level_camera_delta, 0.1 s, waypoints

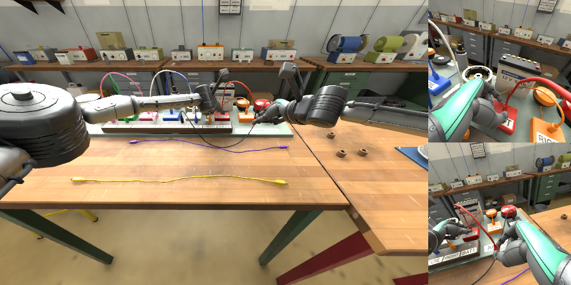R 146 251 425, -60 71 37, 50 -3 86, 0, tips 13 36 125, 16 58 126, 6 44 67, -10 42 60, -22 41 55. L 25 300 584, 56 71 43, 61 0 -79, 13, tips 15 -27 124, 15 -67 125, 6 -44 74, -10 -40 66, -21 -39 61. Base. Head 0 27. Camera 1222, 0 64 77, 100 0 0

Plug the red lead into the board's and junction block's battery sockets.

R499498500500500500499t500505499i500495499m500500500r500500500l500500500 L492485492500500500501t500500500i500500500m499500499r500500499l500500500 B500500500
